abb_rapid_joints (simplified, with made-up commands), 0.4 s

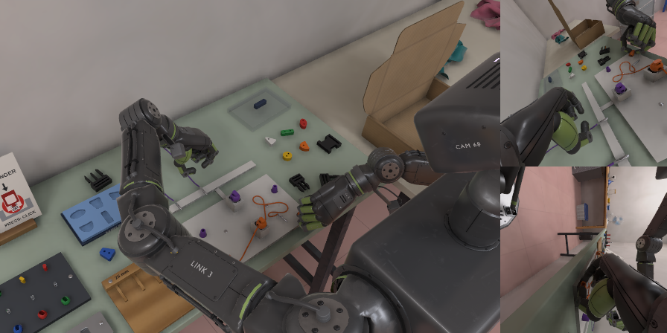R joints 3 53 -33 128 71 -42 -90, 350 -104 12, 65 30 -70, -38 92 4, 2, tips 18 33 106, 19 57 108, 7 44 66, -10 41 59, -22 41 54. L joints 71 13 -67 46 102 -77 -63, 565 30 56, -12 -3 -99, 1 100 -3, 6, tips 17 -32 107, 18 -63 108, 6 -43 74, -10 -40 66, -21 -39 59. Torso joints 392. Base. Camera -49 461 901, 48 -47 -74, -63 -77 8
T_ROB_R: MoveAbsJ [3.5,52.6,-33.2,128.0,71.3,-41.9,-90.4], v10, fine, tool0;
T_ROB_R: g_MoveTo 2.1;
T_ROB_R: Set_thumb [17.8,33.3,106.3];
T_ROB_R: Set_index [18.9,57.0,107.9];
T_ROB_R: Set_middle [6.6,43.7,66.1];
T_ROB_R: Set_ring [-9.7,41.0,59.4];
T_ROB_R: Set_little [-21.6,40.6,54.1];
T_ROB_L: MoveAbsJ [71.1,12.6,-67.5,46.1,101.6,-76.8,-63.3], v10, fine, tool0;
T_ROB_L: g_MoveTo 6.3;
T_ROB_L: Set_thumb [17.3,-32.0,106.6];
T_ROB_L: Set_index [17.9,-63.3,108.1];
T_ROB_L: Set_middle [6.2,-43.3,74.0];
T_ROB_L: Set_ring [-9.8,-40.4,65.7];
T_ROB_L: Set_little [-21.0,-39.0,59.4];
Set_torso [392.4];
Set_base [0.0,0.0,0.0];

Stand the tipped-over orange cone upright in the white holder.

T_ROB_R: MoveAbsJ [5.5,52.0,-32.7,128.9,70.4,-45.8,-83.1], v20, fine, tool0;
T_ROB_R: g_MoveTo 0.0;
T_ROB_R: Set_thumb [17.7,34.4,104.5];
T_ROB_R: Set_index [19.4,53.9,106.1];
T_ROB_R: Set_middle [6.6,43.7,66.0];
T_ROB_R: Set_ring [-9.8,41.2,59.4];
T_ROB_R: Set_little [-21.2,40.6,54.1];
T_ROB_L: g_MoveTo 6.5;
T_ROB_L: Set_thumb [18.1,-31.9,106.6];
T_ROB_L: Set_index [17.2,-63.7,108.1];
T_ROB_L: Set_middle [6.2,-43.2,74.0];
T_ROB_L: Set_ring [-9.9,-40.3,65.4];
T_ROB_L: Set_little [-20.6,-39.1,59.4];
Set_base [0.0,0.2,0.0];
